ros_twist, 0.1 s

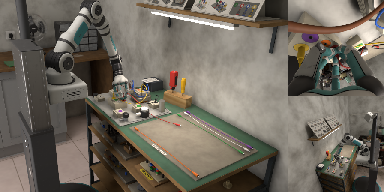R 482 95 75, -3 -47 -88, -11 -87 47, 5, tips 0 -7 139, 9 -3 145, 9 8 144, -8 9 145, -10 -2 145. Base. Camera -353 -1459 817, 50 78 -38, 85 -53 2

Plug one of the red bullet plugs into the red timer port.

twist: {linear: {x: -0.002, y: -0.001, z: -0.007}, angular: {x: 0.00, y: 0.00, z: 0.00}}
gripper: {position: 0.031}
thumb: {thumb_x: 0.000, thumb_y: 0.000, thumb_z: 0.000}
index: {index_x: 0.000, index_y: 0.000, index_z: 0.000}
middle: {middle_x: 0.000, middle_y: 0.000, middle_z: 0.000}
ring: {ring_x: 0.000, ring_y: 0.000, ring_z: 0.000}
little: {little_x: 0.000, little_y: 0.000, little_z: 0.000}
cmd_vel: {linear: {x: 0.000, y: 0.000}, angular: {z: 0.00}}
